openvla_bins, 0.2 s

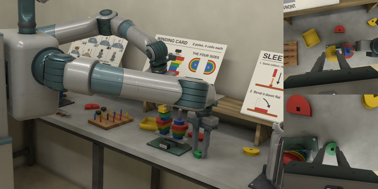R 239 238 1632, -5 96 29, 66 24 -71, 41. L 95 49 1688, 14 85 50, 79 21 -58, 46. Base. Camera 707, 5 -96 -29

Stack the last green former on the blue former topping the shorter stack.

128 128 128 128 128 128 62 128 130 129 128 128 128 73 128 128 128
